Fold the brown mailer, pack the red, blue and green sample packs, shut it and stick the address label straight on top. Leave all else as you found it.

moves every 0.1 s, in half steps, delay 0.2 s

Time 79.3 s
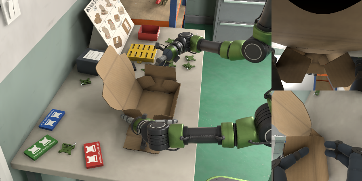C538 R517703542434555450516576563035t500473629i512526631m488526631e621663528 L511716481521550584403500524126t500602627i512397629m488398629e598664416

Lm500499499
hold
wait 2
R503498497 Lt500502499
R503496497
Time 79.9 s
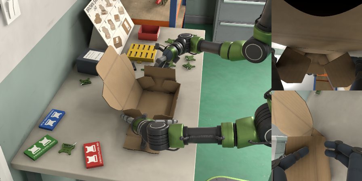C538 R517703542434555449515577563035t500473629i512526631m488526631e621663528 L511716481521550584403500524126t500602627i512397629m488398629e598664416

Lt500500499m500498499
Lt500499501
hold
hold
Lt500491506i500509505m500511506
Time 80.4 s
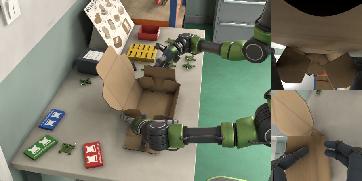C538 R517703541434555449515576563036t500473629i512526631m488526631e621663527 L511716482521550584403500524126t500604626i512397629m488396627e598664416

L501498502t500486510i500514509m500516510
L501498504t500501499i500511507m500500499
Li500510507
Rt500499501 L503498503i500508505m500494496
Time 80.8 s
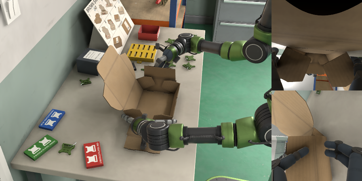C538 R517703541434555449515576563036t500473629i512526631m488526631e621663527 L511716481521550584403500524126t500597631i512405634m488404632e598664416

L501498504i500508505
Lt500498501i500505502m500503502
L501498504t500490508i500512505m500510507
Rt500499500 Lt500482512i500518507m500516510
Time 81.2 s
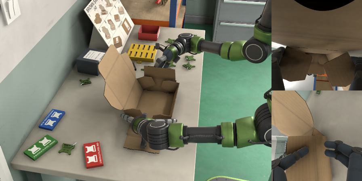C538 R517703541434555449515577563036t500473630i512526631m488526631e621663528 L511716482521550584403500524126t500603627i512414640m488400630e598664416

L503498503t500482512i500519507m500516509
L503498503t500482509i500520507m500516507
Lt500475511i500527507m500521509
L501500504500500500500t500479509m500515506
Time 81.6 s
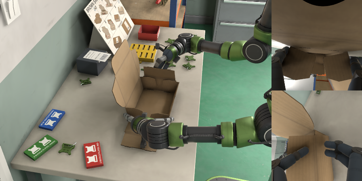C538 R517703541434555449515576563036t500473630i512526631m488526631e621663527 L511715483521550584403500524126t500591636i512425644m488414639e598664416

L504500505i500522504m500513506
Rt500499500 L504500505500500500500t500489506i500517503m500504503
L504500505t500493505i500514503m500502502
L504500505t500494504i500511503m500500501
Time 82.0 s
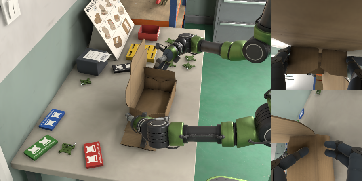C538 R517703541434555449515577563036t500473629i512526631m488526631e621663528 L511715483521550584403500524126t500585639i512429646m488428645e598664416

Rt500499501 L504500505t500495503i500509502m500499500
L504500505i500508502m500498499
L502498506t500496502i500507502m500498499
Rt500498501 Li500506502m500498499
